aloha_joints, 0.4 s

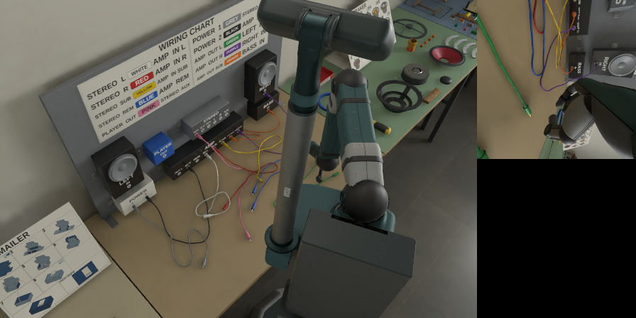R joints -21 67 116 -60 -60, 553 163 70, 65 -31 -70, 43 90 0, 10, tips 17 29 107, 18 65 108, 7 43 74. Torso joints 803. Base. Camera -579 94 1326, 60 23 -77, 36 -93 0
[-0.360, 1.176, 2.031, -1.045, -1.044, 0.11, 0.017, 0.029, 0.107, 0.018, 0.065, 0.108, 0.007, 0.043, 0.074, 0.803, 0.000, 0.000, 0.000]

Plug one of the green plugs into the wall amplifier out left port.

[-0.340, 1.250, 1.961, -1.050, -1.045, 0.11, 0.017, 0.029, 0.107, 0.018, 0.065, 0.108, 0.007, 0.043, 0.074, 0.803, 0.000, 0.000, 0.000]
